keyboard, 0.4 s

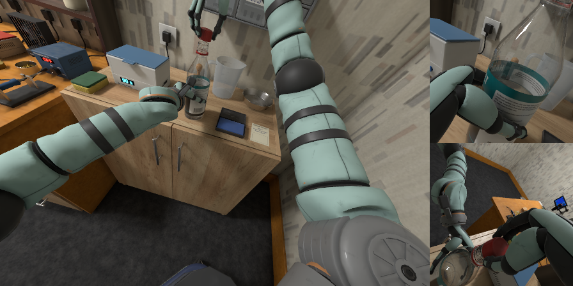R -2 97 445, -7 100 -5, -95 -8 -30, 27, tips 13 18 105, 20 57 106, 6 59 105. L -4 275 447, 74 42 53, 58 0 -81, 60, tips 13 -2 105, 17 -74 107, 4 -74 105. Camera 362, 16 74 65, 98 -21 0

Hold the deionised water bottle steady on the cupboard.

R> a3 f6 s2 k1 j2 x16 thumb 0 0 -1 index 0 -1 -1 middle -1 -1 -1 L> x15
